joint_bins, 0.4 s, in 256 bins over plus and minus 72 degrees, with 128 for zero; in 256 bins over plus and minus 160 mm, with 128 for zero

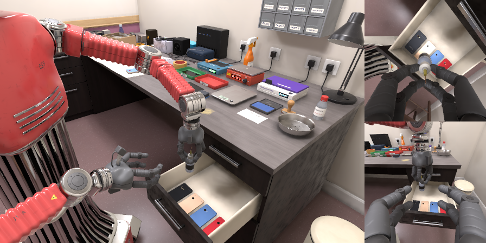R joints 40 56 -74 126 -5 -20 147, 457 -54 384, 59 74 -33, 78 -62 0, 54, tips 18 -35 147, 18 35 147, -18 35 146, -18 -35 146. L joints 77 23 -89 77 75 -80 -127, 571 107 292, -1 0 -100, 100 -4 -1, 17, tips 18 16 147, 18 -18 146, -18 -7 146, -18 4 146. Torso joints 372. Camera 618 -568 874, -10 85 -52, 99 12 0

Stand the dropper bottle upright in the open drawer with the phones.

128 129 128 130 128 126 128 110 128 128 128 128 128 128 128 128 128 128 128 128 127 126 128 124 128 129 131 4 128 128 128 128 127 129 128 127 129 128 129 129 128
